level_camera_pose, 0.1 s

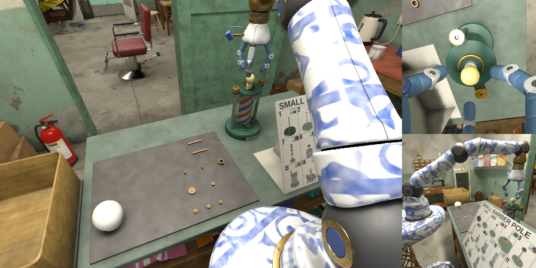R 176 308 693, 0 100 -5, 39 5 92, 62, tips 0 -40 147, 34 19 146, -33 20 147. Base. Camera 589, -1 66 75, 100 1 0
R544577423500600495539505592062t500500500i500500500m500500500 B500500500

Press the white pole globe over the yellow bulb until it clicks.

R539573419500600495529504595095t500482500i517510500m483509500
